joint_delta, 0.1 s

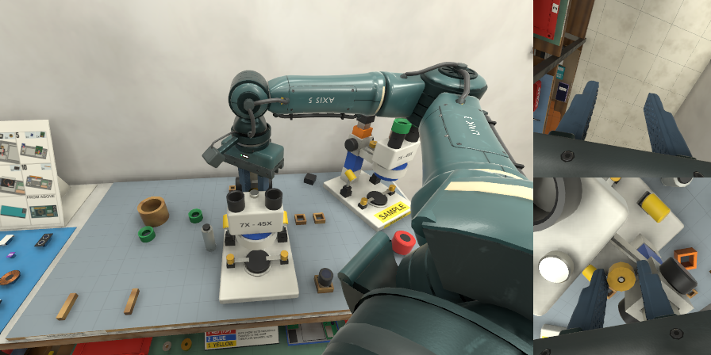R joints 108 67 -102 118 -84 91 123, 395 -293 1000, 2 -3 -100, 95 30 1, 30. L joints 122 70 -117 130 -80 85 117, 343 272 996, 1 0 -100, -87 50 -1, 47. Torso joints 390. Base. Head -42 38. Camera 94 -58 1331, 59 -53 -61, -67 -75 0

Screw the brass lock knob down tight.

R530497492498519511431500 B500500500
